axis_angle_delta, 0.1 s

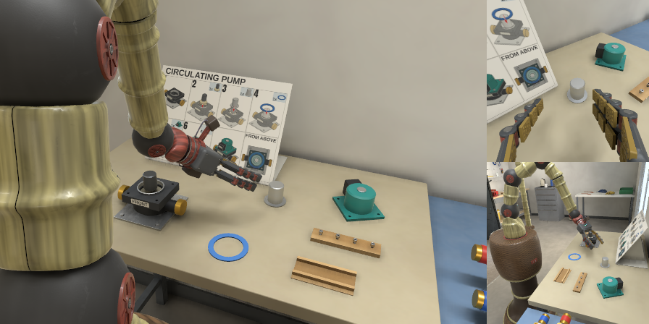R 620 215 110, 78 -25 -57, -30 -95 -1, 85. Base. Camera -78 -267 618, 72 49 -49, 58 -81 4

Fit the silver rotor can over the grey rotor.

position: 3.2 -2.8 -1.2; rotation: -0.07 -0.25 -0.96 4.0
base: 0.0 0.0 0.0
